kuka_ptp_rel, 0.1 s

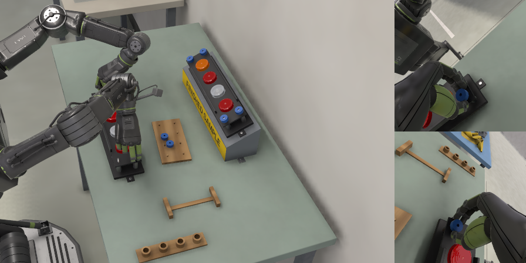R joints 126 15 -124 89 113 -106 157, 465 -165 75, 0 0 -100, -16 -99 0, 20, tips 14 28 124, 24 64 125, 6 62 125, -10 43 56, -22 42 51. L joints 114 18 -120 63 139 -115 -148, 468 167 71, -1 0 -100, 99 -14 -1, 20, tips 12 -27 124, 23 -63 124, 6 -62 124, -10 -43 56, -22 -41 51. Torso joints 301. Base. Camera 211 -1257 1261, 28 66 -70, 94 -35 5

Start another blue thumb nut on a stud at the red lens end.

R: GRIP(29.8)
R: SET_thumb({thumb_x 0.5, thumb_y -2.5, thumb_z 0.1})
R: SET_index({index_x 0.0, index_y 2.4, index_z 0.0})
R: SET_middle({middle_x 0.1, middle_y 3.3, middle_z 0.1})
R: SET_ring({ring_x 0.1, ring_y 0.3, ring_z 1.6})
R: SET_little({little_x -0.3, little_y 0.4, little_z 1.2})
L: PTP_REL {A1 -0.04, A2 -0.07, A3 0.03, A4 -0.11, A5 0.00, A6 -0.03, A7 0.00}
L: GRIP(30.6)
L: SET_thumb({thumb_x 0.5, thumb_y 2.8, thumb_z 0.5})
L: SET_index({index_x 0.0, index_y -1.8, index_z 0.5})
L: SET_middle({middle_x 0.1, middle_y -3.0, middle_z 0.5})
L: SET_ring({ring_x 0.1, ring_y 0.6, ring_z 1.9})
L: SET_little({little_x 0.2, little_y 0.6, little_z 1.1})
